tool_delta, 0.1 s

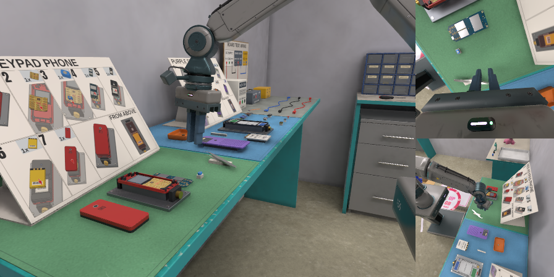R -34 185 672, -9 100 -2, -72 -5 69, 15. Camera 255, 0 27 96, 100 1 0

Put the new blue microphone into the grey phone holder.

R531457504505495479500
